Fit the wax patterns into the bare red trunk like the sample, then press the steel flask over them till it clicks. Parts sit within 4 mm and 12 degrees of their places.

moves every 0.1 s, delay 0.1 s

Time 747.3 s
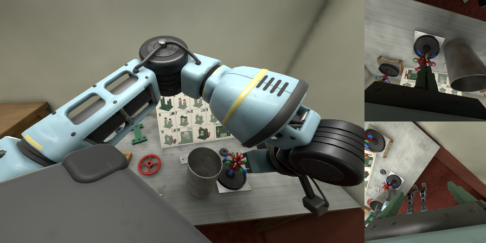C541 R616536279500600500581500441110e619517210 L552588301497591541400500493003e491521321 E536541

hold
hold
L501501501
L501502502
L500502502
L500502502
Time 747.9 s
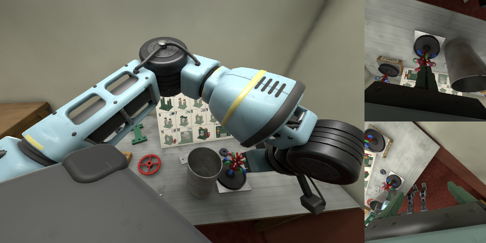C541 R616536279500600500581500441110e619517210 L552589301497591541400500493003e491522322 E536541

L500502502
L500503502
L500502502
L500502501
L500502502
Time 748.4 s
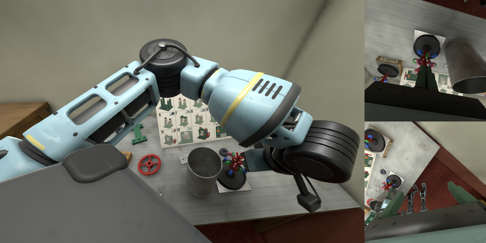C541 R616536279500600500581500441110e619517210 L552590302497591541400500493003e491523322 E536541

L500503503
L500505505
L500500501
hold
hold
